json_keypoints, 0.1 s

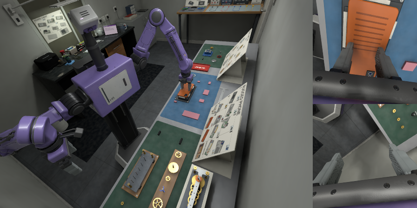R 367 -393 291, 1 0 -100, 97 -25 1, 94. L 331 429 51, 1 0 -100, 97 23 1, 46. Base. Camera 821 -306 801, -54 45 -71, 74 66 -14
{"right": {"points": [366.1, -392.4, 411.5, 311.7, -378.3, 291.1, 422.0, -406.8, 291.8]}, "left": {"points": [330.3, 428.8, 170.6, 363.1, 436.6, 50.9, 298.9, 421.7, 50.4]}, "base": [0.0, 0.0, 0.000]}

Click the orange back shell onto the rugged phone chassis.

{"right": {"points": [369.4, -389.2, 411.9, 314.6, -375.4, 291.6, 425.0, -403.9, 292.1]}, "left": {"points": [330.8, 429.5, 150.7, 363.1, 436.5, 30.7, 299.0, 421.6, 30.6]}}
